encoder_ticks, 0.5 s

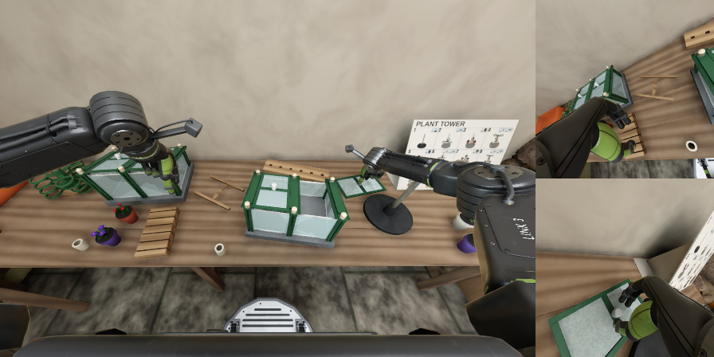R joints 80 40 -116 56 58 -49 89, 624 -427 45, 0 1 -100, 68 -73 -1, 29, tips 15 25 125, 24 69 125, 6 69 125, -10 40 66, -21 39 60. L joints 94 60 -82 126 75 -102 80, 399 252 284, -27 2 -96, -91 -34 25, 28, tips 15 -25 124, 24 -68 125, 6 -68 125, -10 -40 66, -21 -39 59. Torso joints 442. Base. Head 0 49. Camera 102 0 648, 66 0 -75, 0 -100 0
2960,2502,732,2689,2713,1492,3057,29,15,25,125,24,69,125,6,69,125,-10,40,66,-21,39,60,3115,2731,1119,3477,2898,893,2958,28,15,-25,124,24,-68,125,6,-68,125,-10,-40,66,-21,-39,59,442,0,0,2048,2048,2603

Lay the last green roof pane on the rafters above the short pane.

2932,2483,729,2652,2712,1516,3060,29,15,25,125,24,69,125,6,69,125,-10,40,66,-22,39,59,3115,2731,1118,3477,2898,893,2958,28,15,-26,124,24,-68,125,6,-69,125,-10,-40,66,-21,-39,59,442,0,0,2048,2048,2603
